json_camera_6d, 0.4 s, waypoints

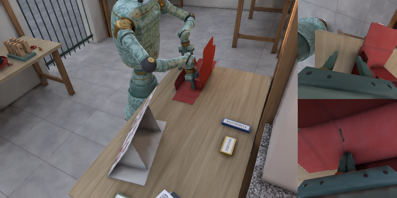R 309 -85 1547, 27 79 55, 48 -60 63, 2. L 311 -311 1777, 25 81 53, 84 8 -53, 58. Base. Camera 978, -10 -76 -64
{"right": {"position": [0.309, -0.085, 1.547], "rotation": [-0.832, -0.094, 0.547, 0.484, -0.603, 0.634], "gripper": 0.002}, "left": {"position": [0.311, -0.311, 1.777], "rotation": [0.477, -0.577, 0.663, 0.842, 0.085, -0.533], "gripper": 0.058}, "base": [0.000, 0.000, 0.000]}

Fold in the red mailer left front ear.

{"right": {"position": [0.311, -0.075, 1.554], "rotation": [-0.835, -0.099, 0.542, 0.484, -0.600, 0.637], "gripper": 0.000}, "left": {"position": [0.340, -0.273, 1.727], "rotation": [0.514, -0.501, 0.696, 0.800, -0.013, -0.600], "gripper": 0.050}, "base": [0.000, 0.000, 0.000]}
